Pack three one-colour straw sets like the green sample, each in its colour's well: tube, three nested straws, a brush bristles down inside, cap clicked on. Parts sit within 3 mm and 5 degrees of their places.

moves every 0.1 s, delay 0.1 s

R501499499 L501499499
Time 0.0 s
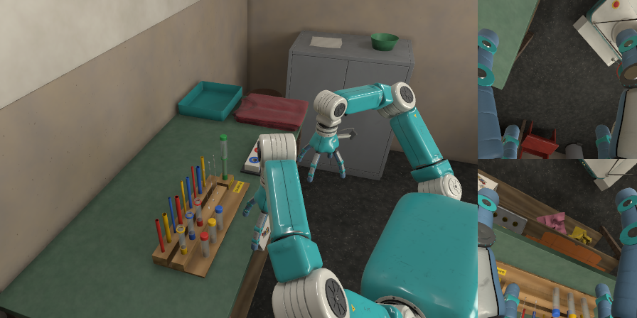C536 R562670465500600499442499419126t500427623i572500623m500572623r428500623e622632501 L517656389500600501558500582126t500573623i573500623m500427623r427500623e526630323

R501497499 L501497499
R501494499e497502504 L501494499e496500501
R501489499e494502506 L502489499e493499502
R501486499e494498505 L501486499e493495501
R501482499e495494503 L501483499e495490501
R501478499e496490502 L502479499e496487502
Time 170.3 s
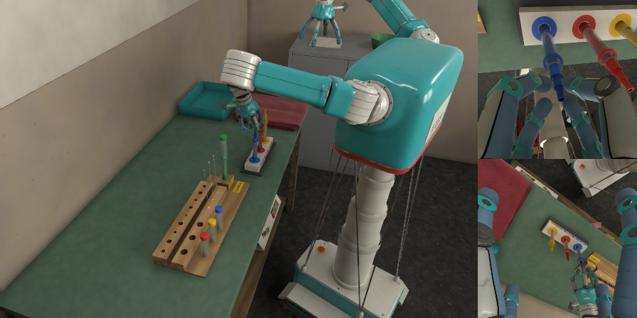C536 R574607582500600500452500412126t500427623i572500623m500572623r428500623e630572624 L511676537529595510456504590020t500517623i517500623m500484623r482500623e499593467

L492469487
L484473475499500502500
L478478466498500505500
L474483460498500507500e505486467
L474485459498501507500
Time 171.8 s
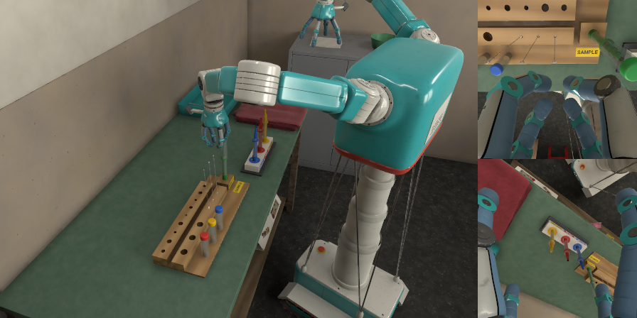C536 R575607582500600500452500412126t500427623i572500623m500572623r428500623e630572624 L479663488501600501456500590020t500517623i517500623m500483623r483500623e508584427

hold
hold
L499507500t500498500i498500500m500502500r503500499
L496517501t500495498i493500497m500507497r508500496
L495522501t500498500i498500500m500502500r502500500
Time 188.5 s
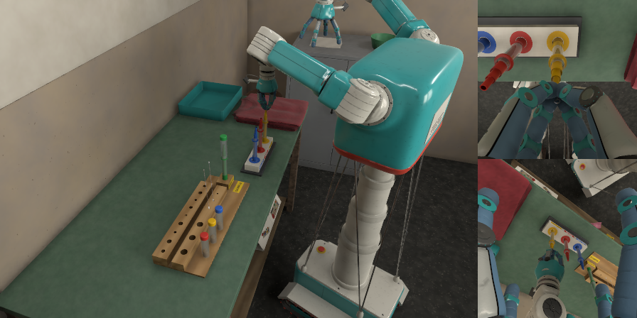C536 R574607582500600500452500412126t500427623i572500623m500572623r428500623e630572624 L526674573502600499456502590000t500506624i506500625m500494624r494500624e519591508

Lt500504499i503500499m500496499r496500499
Lt500505500i505500500m500495500r495500500
Lt500507499i508500499m500492499r492500499
Lt500505500r494500500
hold
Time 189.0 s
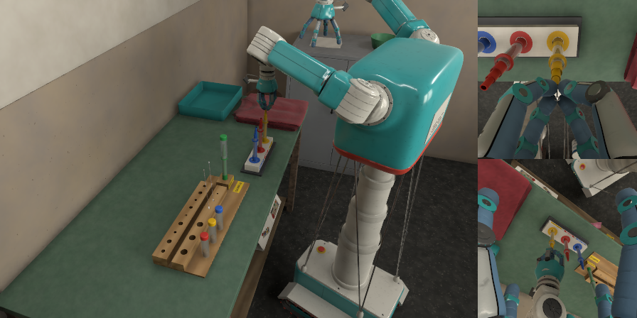C536 R575607582500600500452500412126t500427623i572500623m500572623r428500623e630572624 L526674573502600499456502590009t500512624i511500624m500489624r489500624e519591508

Li502500500m500498500r498500500
L501497500
L501486500
L499475497
L492469485
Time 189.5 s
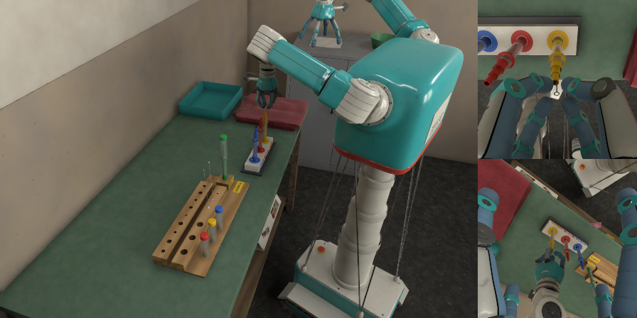C536 R574607583500600500452500412126t500427623i572500623m500572623r428500623e630572624 L526671573502600499456502590016t500514623i515500623m500485623r485500623e519590508

L485470471
L479474461
L476480455
L474485452
L474489451e485487453
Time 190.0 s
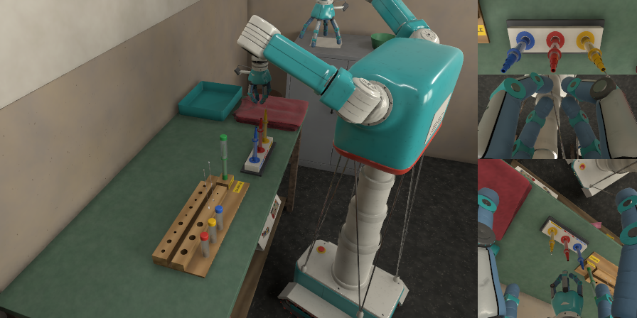C536 R575607582500600500452500412126t500427623i572500623m500572623r428500623e630572624 L516658555501600499456501590016t500514623i515500623m500485623r485500623e512579491

L474491451e488490452
L474493451e490494452
L474495451e492497452
L474496451e495499452
L474497451e497502452
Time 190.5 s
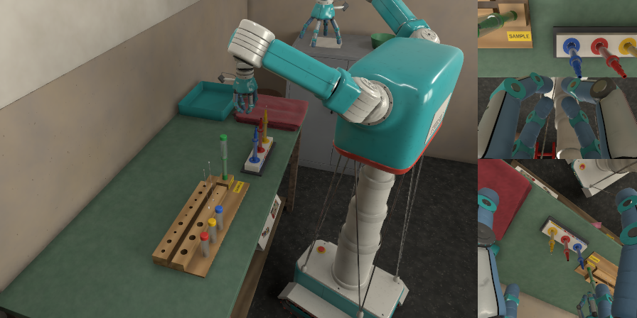C536 R574607582500600500452500412126t500427623i572500623m500572623r428500623e630571624 L502654529501600500456501590016t500514623i515500623m500485623r485500623e506574464

L474498451e500504453
L474498451500500500500e502505454
L474499451e505506455
L474501451500500501500
L474503451
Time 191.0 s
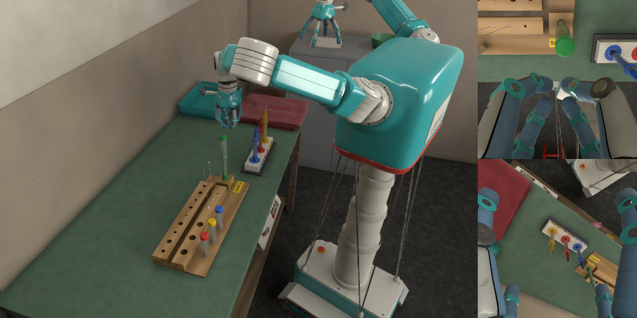C536 R575607582500600500452500412126t500427623i572500623m500572623r428500623e630571624 L488654502501600500456500590016t500514623i515500623m500485623r485500623e507576439

L474506452
L475510454
L481516464
L488519476
L495512489
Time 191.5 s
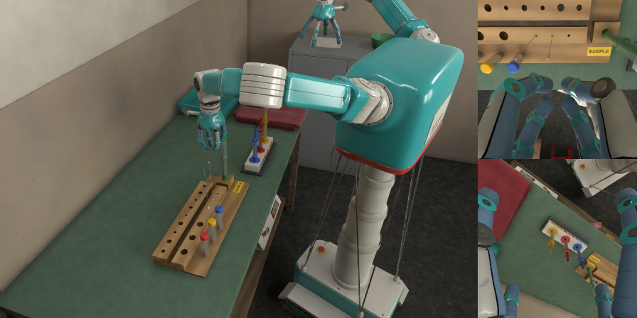C536 R575607582500600500452500412126t500427623i572500623m500572623r428500623e630571624 L476661480501600500456500590016t500514623i515500623m500485623r485500623e511583422

hold
hold
hold
L498508501
L496517502e494502510
L496522502e493503511
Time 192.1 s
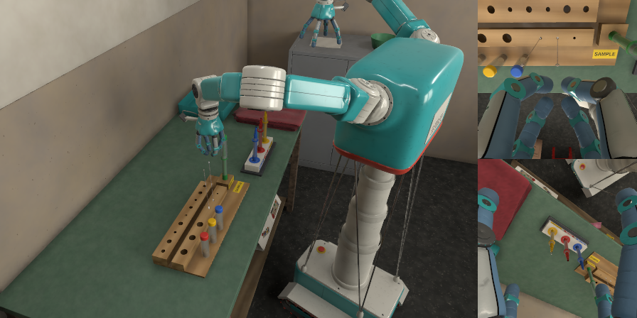C536 R575607582500600500452500412126t500427623i572500623m500572623r428500623e630571624 L475664478500600500456500590016t500514623i515500623m500485623r485500623e510584421

L497522502e494504509
L498520500
L500516500
L500509500
hold
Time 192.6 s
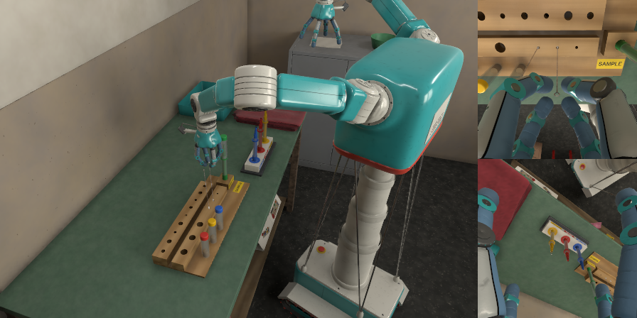C536 R575607582500600500452500412126t500427623i572500623m500572623r428500623e630571624 L473676479501600500456500590016t500514623i515500623m500485623r485500623e507587426

hold
hold
Lt500494500i495500500m500505500r505500500
hold
Lt500494500i494500500m500505500r506500500
Lt500494500i494500500m500506500r506500500
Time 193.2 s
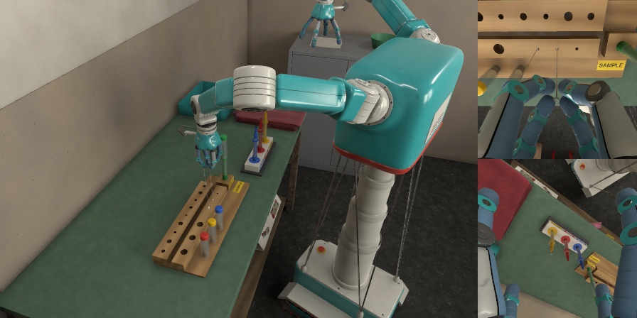C536 R575607582500600500452500412126t500427623i572500623m500572623r428500623e630571624 L473677479501600500456500590008t500510624i511500624m500488623r488500624e507587427

Lt500494500i494500500m500506500r506500500
Li494500499m500506499r506500499
Lt500497498i496500498m500503498r504500498
Lt500497498i497500498m500503498r505500497
Lr504500498
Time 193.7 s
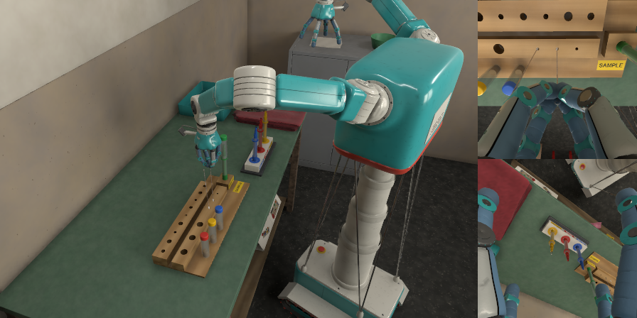C536 R575607582500600500452500412126t500427623i572500623m500572623r428500623e630571624 L473677479501600500456500590000t500505624i505500623m500493623r493500624e507587427

Lm500503499r502500499
hold
L503494499
L506486498
L507477498
L506470499
L511465504
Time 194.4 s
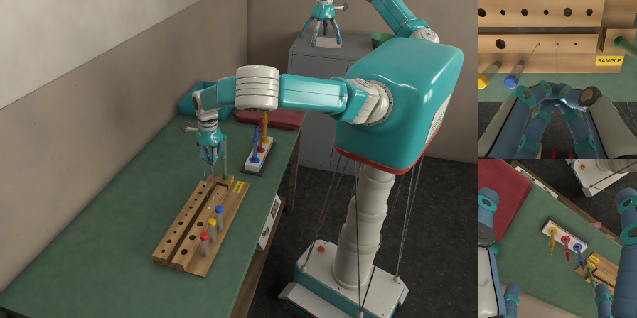C536 R575607582500600500452500412126t500427623i572500623m500572623r428500623e630571624 L475672479500600500456500590000t500505624i505500623m500493624r493500624e509586424

L521462510
L530460514
L533461515
L533462518e506485502
L531464522
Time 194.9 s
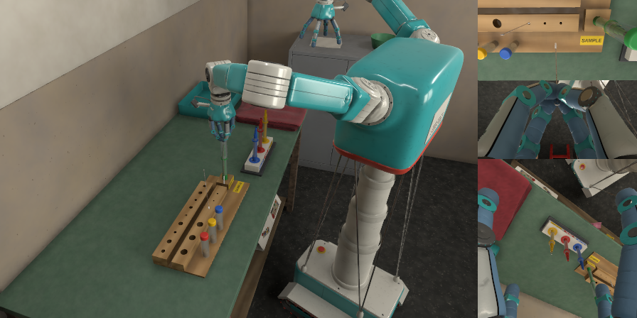C536 R575607582500600500452500412126t500427623i572500623m500572623r428500623e630571624 L486652484500600500456500590000t500505624i505500623m500493624r493500624e513581420

L529465527
L525466532
L522467536
L519469538
L517471541e501478537
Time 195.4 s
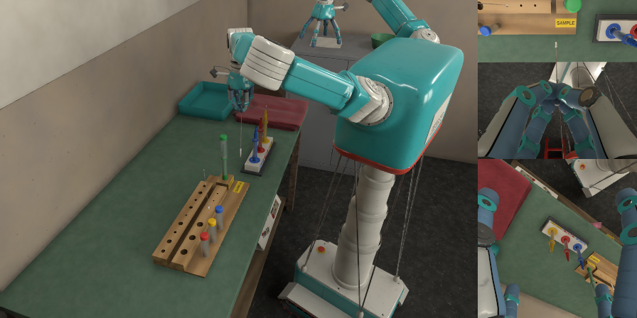C536 R575607582500600500452500412126t500427623i572500623m500572623r428500623e630571624 L500634500500600500456500590000t500505624i505500623m500493624r493500624e513571429

L515472542
L514473544
L514475544
L514477545
L515479546
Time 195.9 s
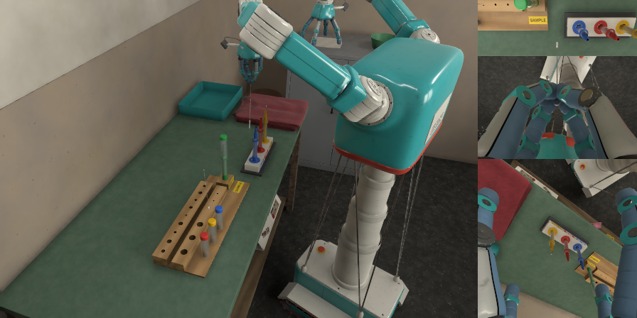C536 R575607582500600500452500412126t500427623i572500623m500572623r428500623e630571624 L508620523500600499456501590000t500505624i505500623m500493624r493500624e514562451

L516483547e512491545
L517488547
L518501544501500501500
L516519538
L511529526
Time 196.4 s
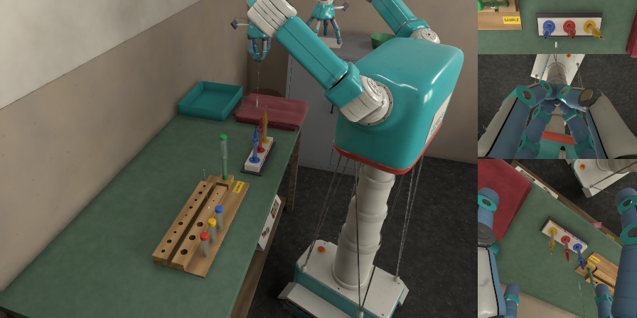C536 R575607583500600500452500412126t500427623i572500623m500572623r428500623e630571624 L516613548500600500456501590000t500505624i505500623m500493624r493500624e519559476

L506531513
L502523503
L501510499
hold
hold
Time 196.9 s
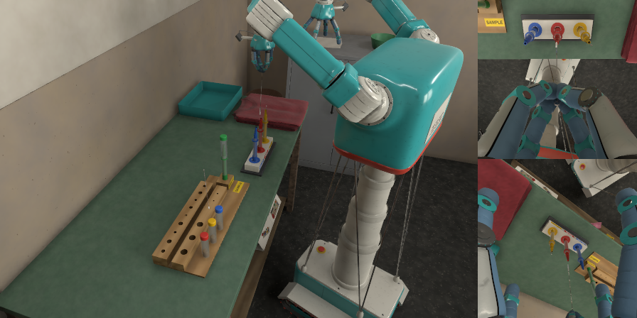C536 R574607582500600500452500412126t500427623i572500623m500572623r428500623e630571624 L519626556500600500456500590000t500505624i505500623m500493624r493500624e518563484

hold
L504502499
L507505499
L506506499
L502505499
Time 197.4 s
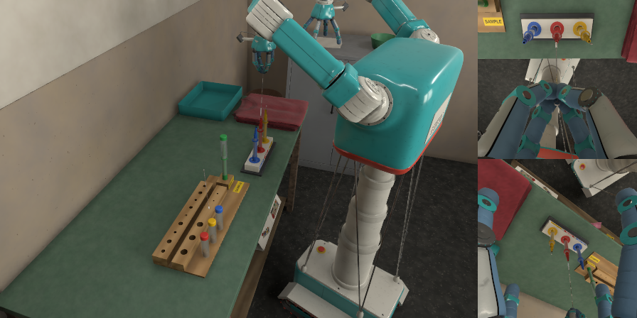C536 R575607582500600500452500412126t500427623i572500623m500572623r428500623e630571624 L520628555500600500456500590000t500505624i505500623m500493624r493500624e518564484

L500506499
L501506500
L501504500
hold
hold
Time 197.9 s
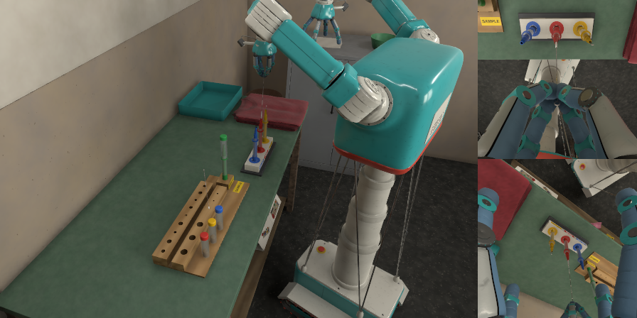C536 R575607582500600500452500412126t500427623i572500623m500572623r428500623e630571624 L521631556500600500456500590000t500505624i505500623m500493624r493500624e517565485

L501498499
L501500499
L500507499
L498517498501500499500
L498529498e495509503
L499539499
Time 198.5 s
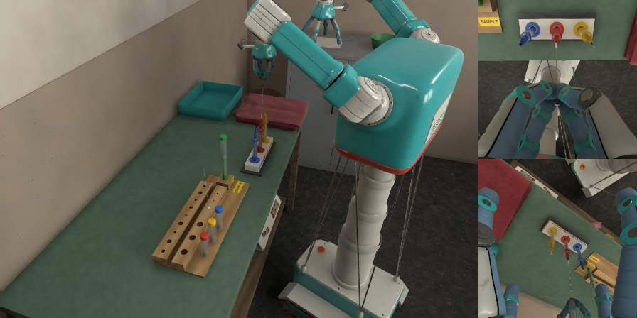C536 R575607582500600500452500412126t500427623i572500623m500572623r428500623e630571624 L520635555501600501456500590000t500505624i505500623m500493624r493500624e516566485

L501546500
L501549499
L501549499
L501548499
L502541499
